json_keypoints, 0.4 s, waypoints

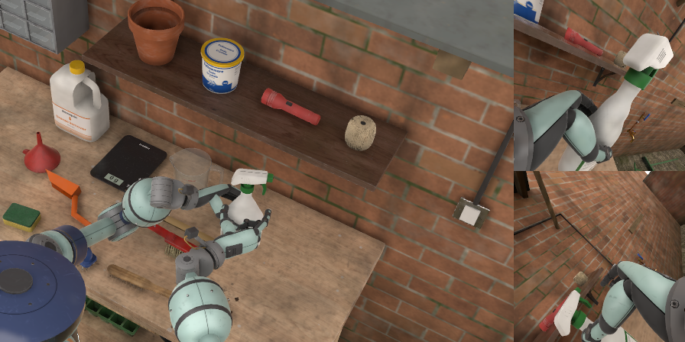R 541 152 500, 40 91 -14, 92 -40 6, 58, tips 15 -3 124, 15 96 125, 6 44 74, -10 40 66. L 568 240 368, 61 -61 -50, -71 -71 0, 54, tips 14 -13 124, 20 -83 125, 3 -81 125, -13 -77 121. Camera 109 -880 1850, 27 62 -73, 95 -29 10
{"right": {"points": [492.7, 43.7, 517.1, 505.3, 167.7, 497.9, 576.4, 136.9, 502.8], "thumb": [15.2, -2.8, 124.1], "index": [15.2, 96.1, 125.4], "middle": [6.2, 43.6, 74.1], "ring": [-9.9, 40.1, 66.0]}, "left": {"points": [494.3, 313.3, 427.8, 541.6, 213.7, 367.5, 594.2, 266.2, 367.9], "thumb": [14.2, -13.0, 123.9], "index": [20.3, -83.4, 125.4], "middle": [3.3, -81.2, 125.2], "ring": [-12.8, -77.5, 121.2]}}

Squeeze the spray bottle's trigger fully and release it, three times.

{"right": {"points": [497.8, 44.4, 510.3, 511.4, 168.9, 495.8, 581.9, 137.8, 500.5], "thumb": [15.3, -2.4, 123.9], "index": [15.2, 96.3, 125.8], "middle": [6.5, 43.6, 73.4], "ring": [-9.9, 40.1, 66.1]}, "left": {"points": [490.4, 313.8, 435.6, 539.7, 217.8, 375.3, 583.1, 258.2, 375.7], "thumb": [19.4, -45.0, 116.9], "index": [20.1, -61.7, 122.3], "middle": [4.1, -67.7, 122.1], "ring": [-12.4, -73.7, 120.5]}}
